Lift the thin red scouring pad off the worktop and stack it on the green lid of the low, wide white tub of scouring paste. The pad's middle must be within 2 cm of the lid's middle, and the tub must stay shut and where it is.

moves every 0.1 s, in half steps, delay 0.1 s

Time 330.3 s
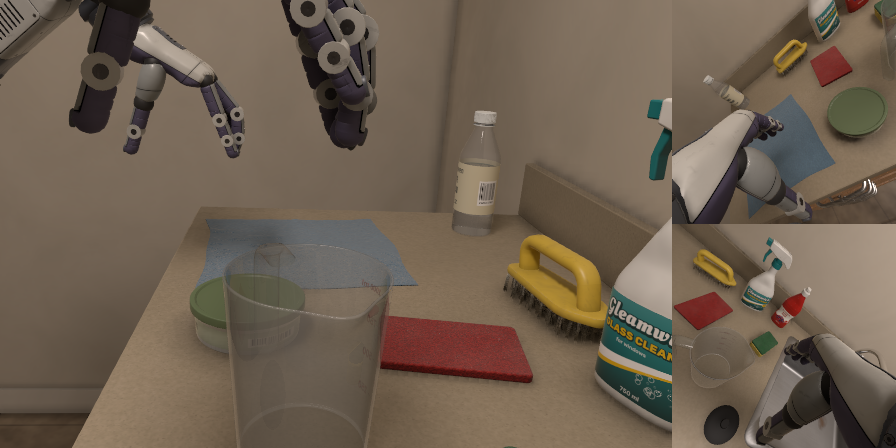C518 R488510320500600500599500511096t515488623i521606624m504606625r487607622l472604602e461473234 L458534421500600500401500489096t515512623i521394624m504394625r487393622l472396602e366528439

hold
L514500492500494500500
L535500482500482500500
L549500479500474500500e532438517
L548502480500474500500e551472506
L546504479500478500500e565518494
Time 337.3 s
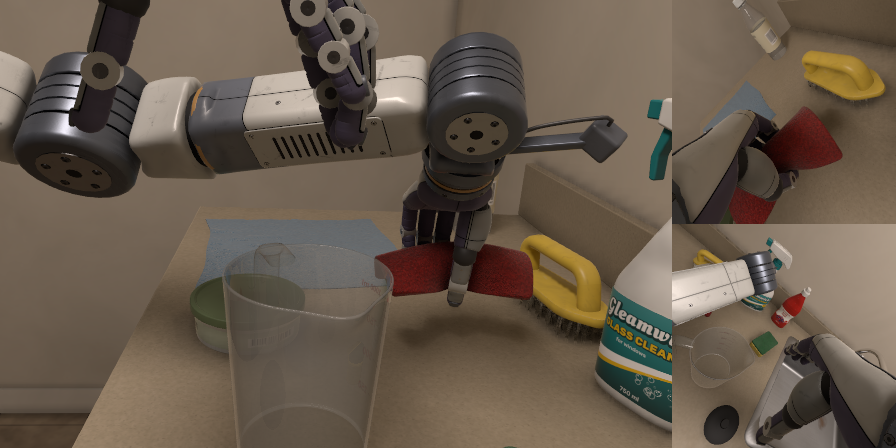C518 R488510321500600500599500511096t515488623i521606624m504606625r487607622l472604602e461473234 L533556384500600501490501400026t515473624i521434624m504431625r487435622l473433609e450522376

Lt500501500r500503499
Li500500501l500502500
Lr500502500
hold
L494498506i500501500l500501500
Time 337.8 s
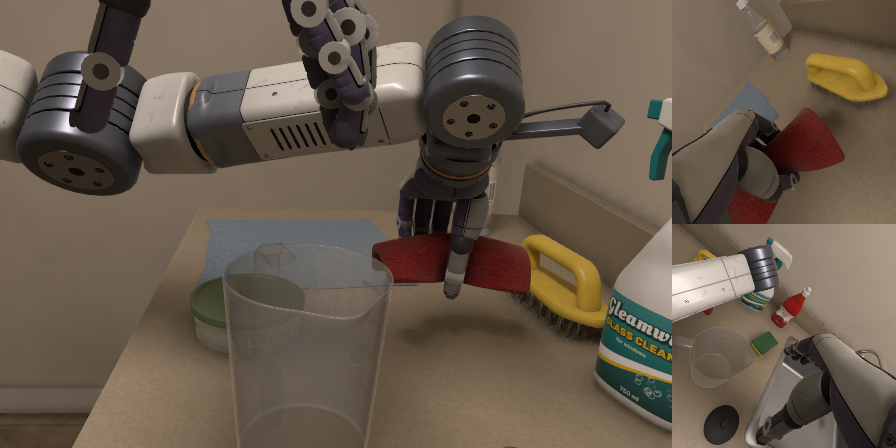C518 R488510320500600500599500511096t515488623i521606624m504606625r487607622l472604602e461473234 L533556384500600501490501400027t515475624i521433625m504433625r487437621l472436609e450522376

L477494518m500501500r500501500
L458490533r500501500
L443490538
L440488536i500501500r500501500e465504591
L434488530500500500500e457460619
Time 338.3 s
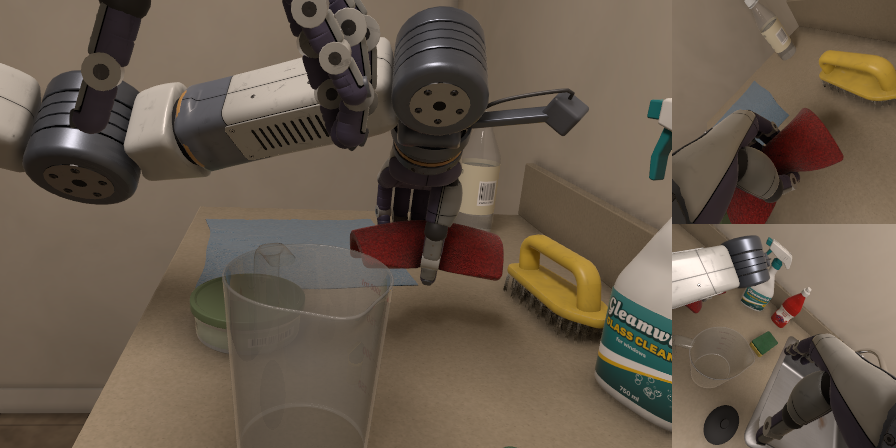C518 R488510321500600500599500511096t515488623i521606624m504606625r487607622l472604602e461473234 L523554390501600501490501400026t515475624i521434625m504434625r487438622l472437609e444528389

L415488530500500500500l500501500e447422639
L391494524e435418631
L377498515r500501500e430422612
L377504501e435436585
L390512488e446456561
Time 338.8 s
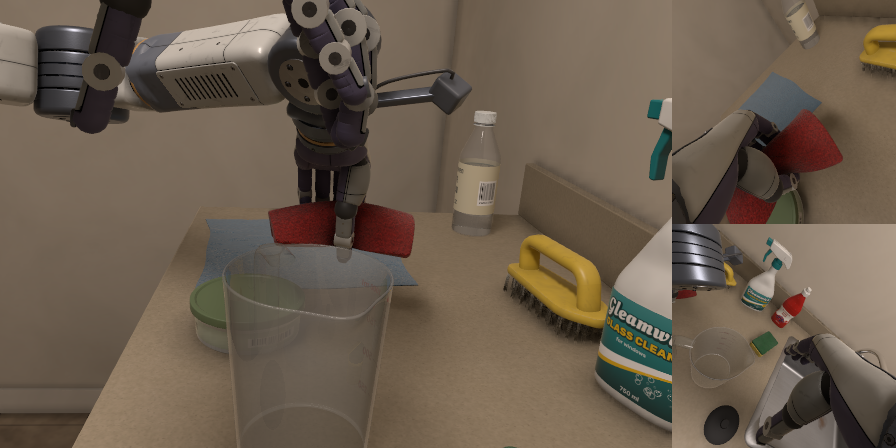C518 R488510321500600500599500511096t515488623i521606624m504606625r487607622l472604602e461473234 L501552395502600502490502401026t515475624i521434625m504434625r487439622l472438609e429510419

L408522478498500503500e461466539
L436534474e482480517
L463540477e493488507
L483538485e504492498
L495528492e505494496
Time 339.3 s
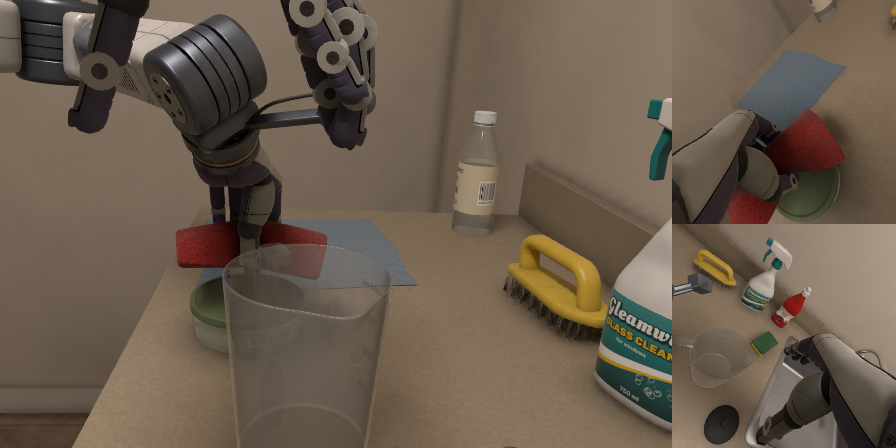C518 R488510320500600500599500511096t515488623i521606624m504606625r487607622l472604602e461473234 L483560390500600501490501401026t515475624i521434625m504434625r487439622l472438609e423506424

L501514498
hold
hold
L500500500
hold
Lt500504501i500496501m500496501r500495501l499495501
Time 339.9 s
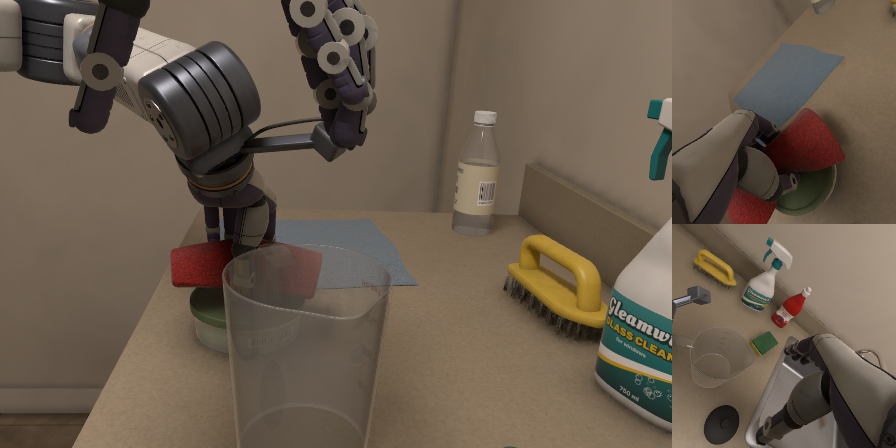C518 R488510320500600500599500511096t515488623i521606624m504606625r487607622l472604602e461473234 L483562390500600501490501401026t515475624i521434625m504434625r487439622l472438609e424506424

Lt499518503i501480503m500480503r499478503l498483501
Lt500532501i500467501m500465501r500465501l498466497
Lt500532498i500467498r501467500l500469495
Lt501525495i500479496m500478497l502479494
Lt500516495r500486498l502488494
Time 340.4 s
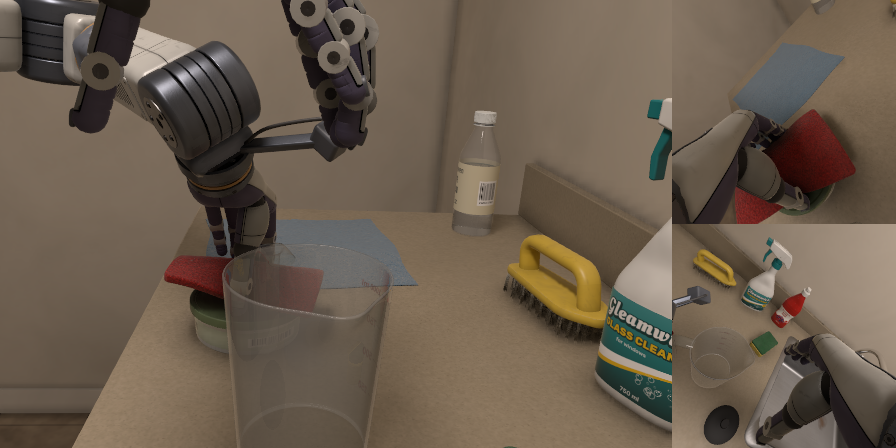C518 R488510320500600500599500511096t515488623i521606624m504606625r487607622l472604602e461473234 L483562390500600501490501401096t515511624i521398625m504399627r488401624l471402606e424506424

Lt500505498r500492498
Lt500498501
L500492500
L500478500e503472499
L500454500t500498501e501448498
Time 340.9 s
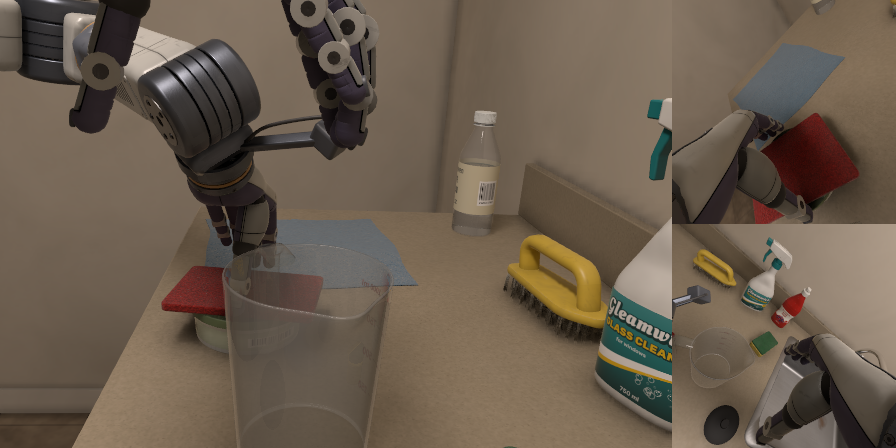C518 R488510321500600500599500511096t515488623i521606624m504606625r487607622l472604602e461473234 L483561390500600501490501401096t515513623i521395624m504394625r488393622l472395602e424504424

L500430500e498428499
L500410500e496416495
L500400500e491404492
L500404500e491410488
L500424500e489426488
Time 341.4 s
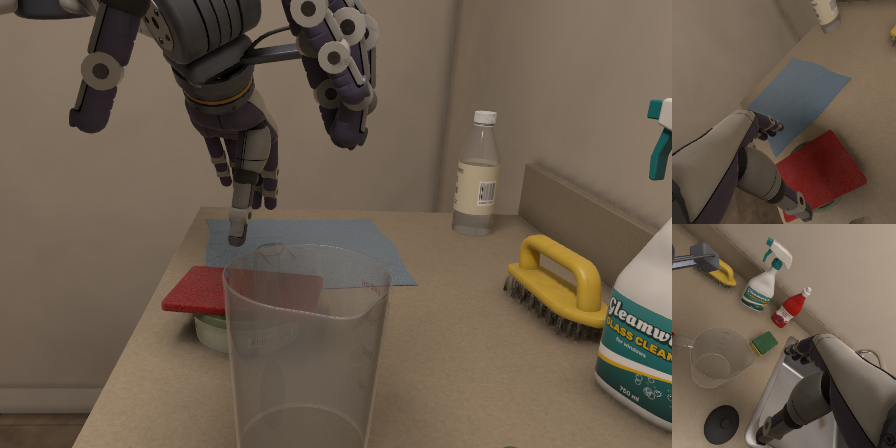C518 R488510320500600500599500511096t515488623i521606624m504606625r487607622l472604602e461473234 L483540390500600501490501401096t515512623i521395624m504394625r488393622l472395602e422483422

L500454500e492452490
Le496478495
L500496500
hold
L500500500
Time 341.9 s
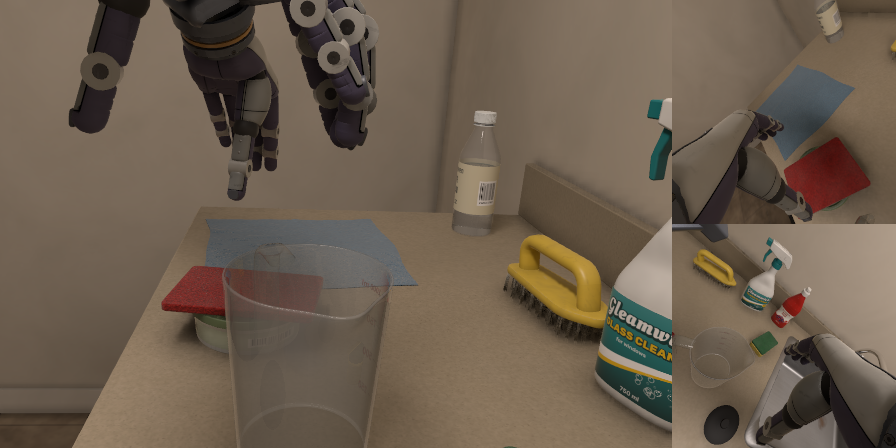C518 R488510321500600500599500511096t515488623i521606624m504606625r487607622l472604602e461473234 L483534390500600501490501401096t515512623i521395624m504394625r488393622l472395602e421477421

hold
hold
hold
hold
hold
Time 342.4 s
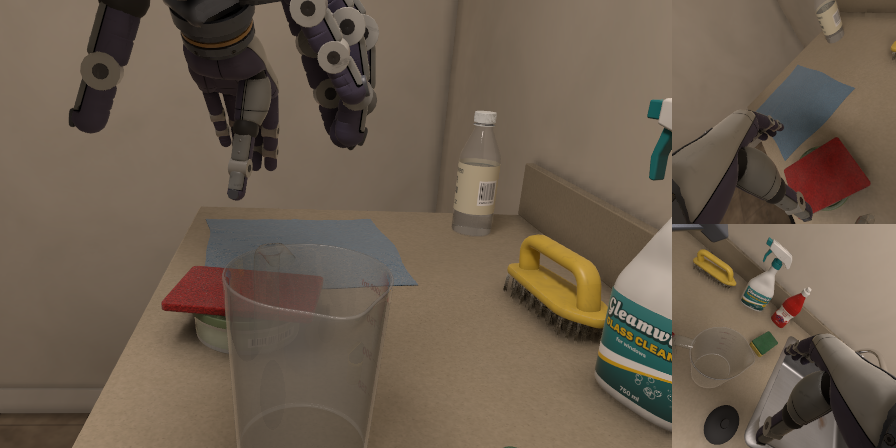C518 R488510320500600500599500511096t515488623i521606624m504606625r487607622l472604602e461473234 L483534390500600501490501401096t515512623i521395624m504394625r488393622l472395602e421477421

hold
hold
hold
hold
hold
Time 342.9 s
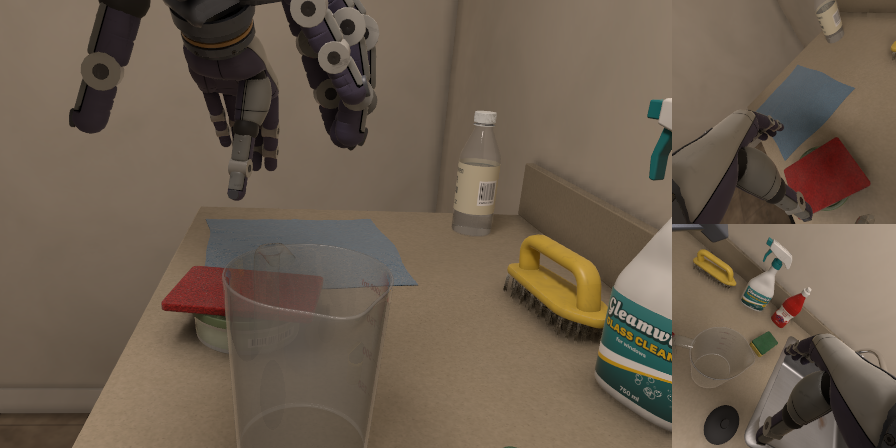C518 R488510320500600500599500511096t515488623i521606624m504606625r487607622l472604602e461473234 L483534390500600501490501401096t515512623i521395624m504394625r488393622l472395602e421477421

done
